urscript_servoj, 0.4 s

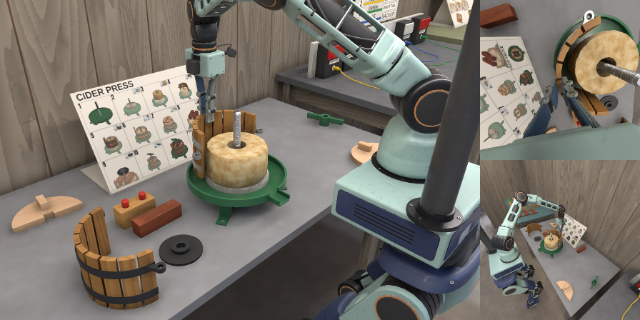R joints -43 52 -57 86 45 68 68, 581 79 209, 0 0 -100, -100 -1 0, 10. Torso joints 356. Base. Camera -253 772 671, 62 -61 -49, -70 -71 1
servoj([-0.7531, 0.8994, -0.9957, 1.5004, 0.7878, 1.1829, 1.1800])
rq_move(236)
set_torso([0.356])
set_base([0.000, 0.000, 0.0000])

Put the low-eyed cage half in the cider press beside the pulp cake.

servoj([-0.7858, 0.8866, -0.9849, 1.5956, 0.7982, 1.1244, 1.1623])
rq_move(255)
set_base([0.000, 0.000, -0.0001])
